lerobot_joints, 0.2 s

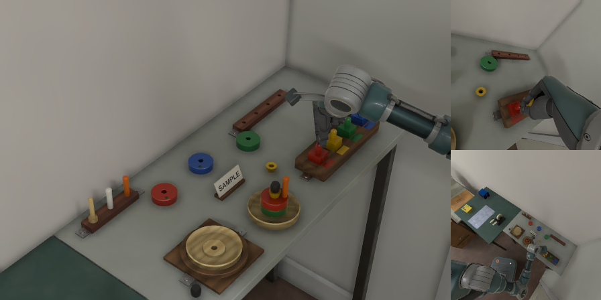R joints -19 33 28 115 7 -91 62, 331 -511 85, 0 1 -100, 26 -97 -1, 0, tips 11 38 126, 17 48 125, 7 44 67, -10 41 60, -22 40 55. Torso joints 771. Base. Camera 310 770 1077, 14 -76 -63, -98 -19 2
{"j1.pos": -19.5, "j2.pos": 33.3, "j3.pos": 28.4, "j4.pos": 115.4, "j5.pos": 6.6, "j6.pos": -91.1, "j7.pos": 61.9, "grip.pos": 0, "thumb_x.pos": 11.2, "thumb_y.pos": 37.5, "thumb_z.pos": 125.7, "index_x.pos": 17.1, "index_y.pos": 48.1, "index_z.pos": 124.6, "middle_x.pos": 6.6, "middle_y.pos": 43.6, "middle_z.pos": 67.5, "ring_x.pos": -10.0, "ring_y.pos": 40.9, "ring_z.pos": 60.1, "little_x.pos": -22.3, "little_y.pos": 40.3, "little_z.pos": 54.6, "t1.pos": 770.6, "forward.pos": 0.0, "left.pos": 0.0, "turn_left.pos": 0.0}

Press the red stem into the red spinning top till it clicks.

{"j1.pos": -19.0, "j2.pos": 34.6, "j3.pos": 30.4, "j4.pos": 118.7, "j5.pos": 7.9, "j6.pos": -95.1, "j7.pos": 60.9, "grip.pos": 0, "thumb_x.pos": 12.2, "thumb_y.pos": 34.5, "thumb_z.pos": 125.7, "index_x.pos": 16.1, "index_y.pos": 52.0, "index_z.pos": 125.6, "middle_x.pos": 6.6, "middle_y.pos": 43.6, "middle_z.pos": 69.5, "ring_x.pos": -10.0, "ring_y.pos": 40.9, "ring_z.pos": 62.1, "little_x.pos": -21.3, "little_y.pos": 40.3, "little_z.pos": 55.6, "t1.pos": 770.7, "forward.pos": 0.1, "left.pos": -0.1, "turn_left.pos": 0.0}
